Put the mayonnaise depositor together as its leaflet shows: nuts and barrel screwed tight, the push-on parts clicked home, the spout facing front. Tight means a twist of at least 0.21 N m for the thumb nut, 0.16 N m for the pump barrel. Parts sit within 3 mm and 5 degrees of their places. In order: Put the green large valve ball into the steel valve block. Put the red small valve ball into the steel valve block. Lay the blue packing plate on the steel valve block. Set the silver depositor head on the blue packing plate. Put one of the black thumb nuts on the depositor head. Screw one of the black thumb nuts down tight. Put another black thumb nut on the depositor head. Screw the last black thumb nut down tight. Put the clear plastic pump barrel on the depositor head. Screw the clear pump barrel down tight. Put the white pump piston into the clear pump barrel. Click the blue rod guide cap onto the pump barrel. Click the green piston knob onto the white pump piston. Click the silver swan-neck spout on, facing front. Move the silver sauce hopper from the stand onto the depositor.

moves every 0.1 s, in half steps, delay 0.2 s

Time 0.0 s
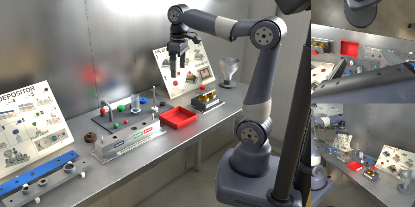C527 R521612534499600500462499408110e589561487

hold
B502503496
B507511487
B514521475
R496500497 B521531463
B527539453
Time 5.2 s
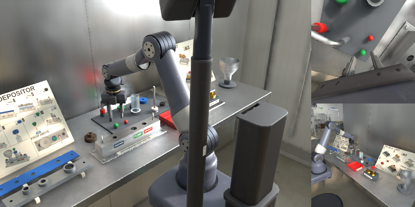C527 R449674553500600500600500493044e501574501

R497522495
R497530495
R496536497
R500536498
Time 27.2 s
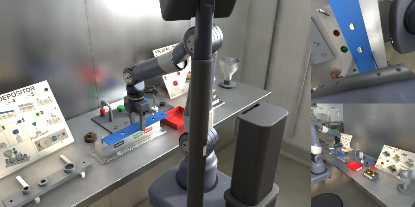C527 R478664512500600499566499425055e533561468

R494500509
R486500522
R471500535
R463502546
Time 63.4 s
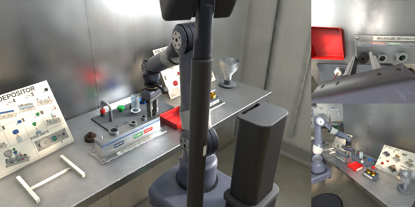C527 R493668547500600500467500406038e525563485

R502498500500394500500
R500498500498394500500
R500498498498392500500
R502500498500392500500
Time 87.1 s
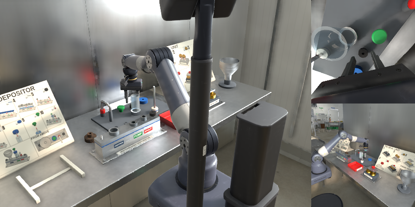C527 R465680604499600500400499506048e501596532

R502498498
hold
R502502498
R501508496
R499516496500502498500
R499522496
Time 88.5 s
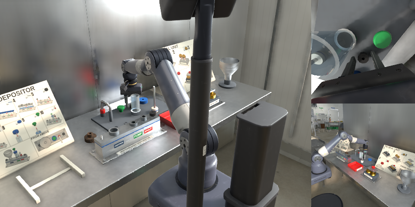C527 R465686603500600500400500507047e500598533

hold
hold
hold
hold
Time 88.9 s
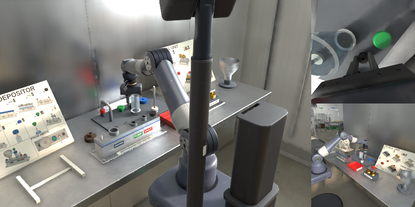C527 R465686603500600500400500506029e500598533

hold
R500484498500498500500
R497464495500496500500
R486440487500484500500
R474424477500470500500
R461420460500452500500
R452424446500438500500
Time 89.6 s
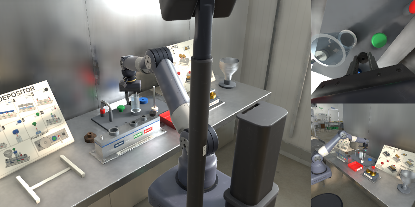C527 R463677601500600500400500498029e500594529

R448436431500426500500
R453452419498420500500
R459462406498414500500
R466472402498410500500
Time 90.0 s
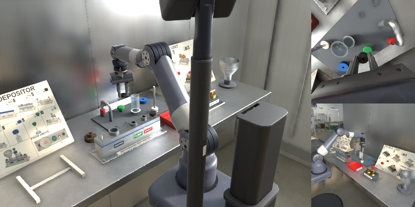C527 R452662589500600501413501450029e498586519

R474482395500406500500
R482492395498408500500
R489496392498408500500
R491498388498406500500
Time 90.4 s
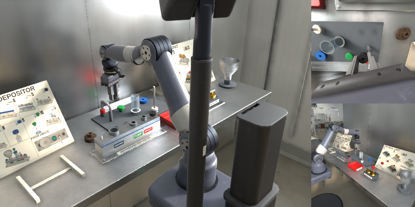C527 R445657567500600501464501407029e499576505

R493498389498408500500
R495500389498412500500
R497502391498430500500
R497502389498448500500
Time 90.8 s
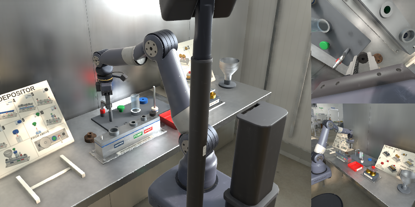C527 R442657543500600501532501405029e504569491

R495500391500472502500
R493500389500488502500
R490502394
R488502406
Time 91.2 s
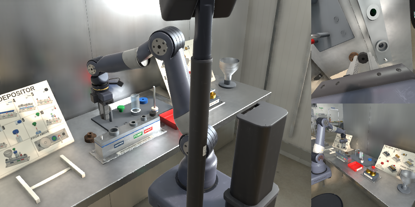C527 R441658519500600501561501421029e509565480

R490500427
R493500452
R498500479
hold
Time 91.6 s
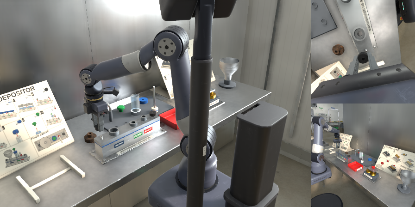C527 R439659500500600501562501421029e510564475

hold
hold
R500500500
hold
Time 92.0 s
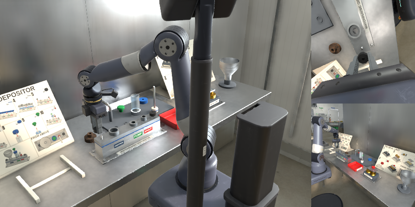C527 R438659499500600500562500421029e510564475

hold
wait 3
R504498503
hold
hold
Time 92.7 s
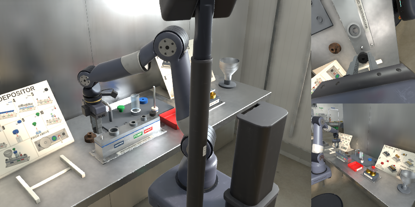C527 R438659499500600500562500421029e510564475

R502500500
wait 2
R506500503
R511504508
R514508511
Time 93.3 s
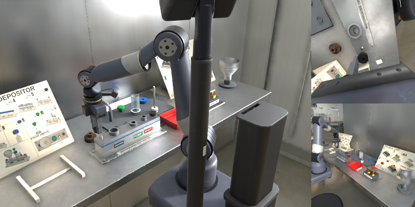C527 R439659499500600500562500421029e510564475

R514512511
R511514506
R506516503
R502518500
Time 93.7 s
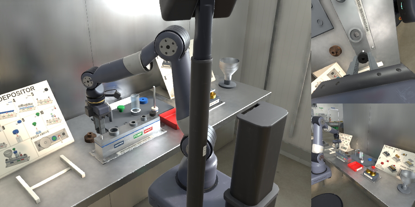C527 R441662501500600500562500421029e511564476

R502520500
R502518500
R502514500
R502510500
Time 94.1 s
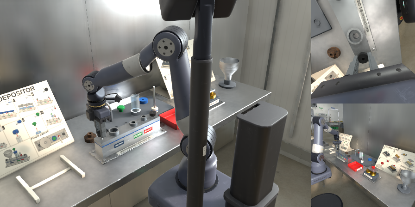C527 R441666501500600500562500421029e509565477

R502506500
hold
hold
R502502500500542500500
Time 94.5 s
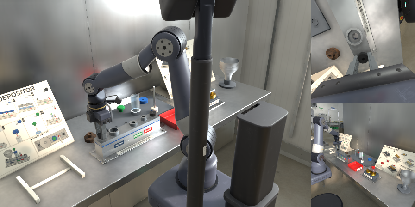C527 R441667501500600500562500421029e508565477

R502502500500586500500
R502502500502604500500
R502502500502604500500
R502502500502606502500
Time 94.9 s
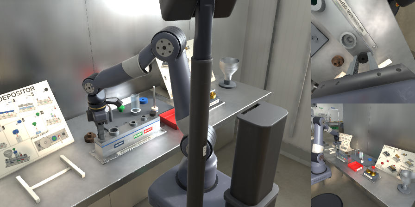C527 R441667501500600500516500401029e508565477

R502502500502604500500
R502502500502604500500
R502502500502604500500
R502502500502604500500
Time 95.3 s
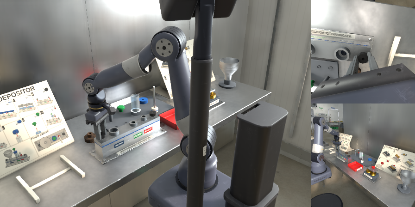C527 R441667501500600500442500418029e508565477

R502502500502604500500
R502502500502604500500
R502502500502606500500
R502502500502606500500
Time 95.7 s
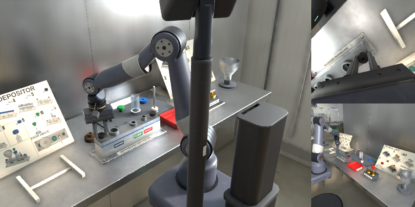C527 R441667501500600499402500482029e508565477

R502502500502606500500
R502502500502604500500
R502502500502604500500
R502502500502606500500
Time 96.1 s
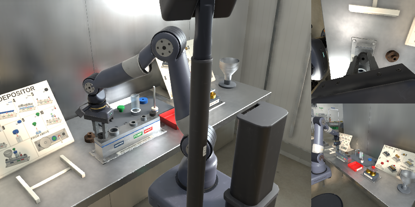C527 R441667501500600499418500557029e508565477

R502502500502606500500
R502502500502606500500
R502502500502598498500
R502502500502564498500
